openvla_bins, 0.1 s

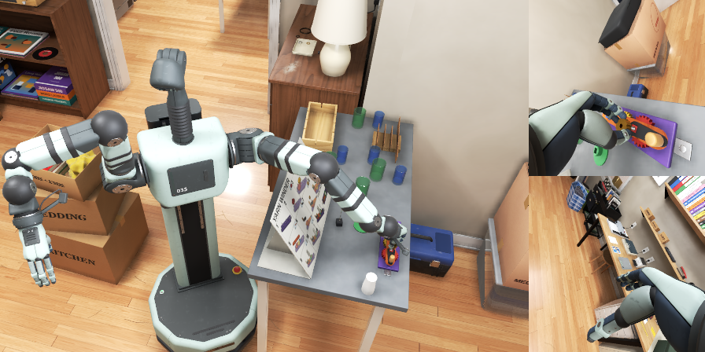R -531 219 1150, -1 71 71, 33 67 -66, 81, tips 13 -10 103, 18 89 104, 3 90 105, -11 90 102. L 450 236 1603, -3 69 72, -70 50 -51, 17, tips 11 -23 104, 20 -50 105, 4 -55 105, -8 -36 47. Base. Camera 1382, 1 -71 -71

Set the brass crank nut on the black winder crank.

128 128 128 128 128 128 255 128 128 128 128 128 128 128 128 128 128 128 128 128 129 128 128 128 128 8 128 128 128 128 128 128 128 128 128 128 128 128 128 128 128
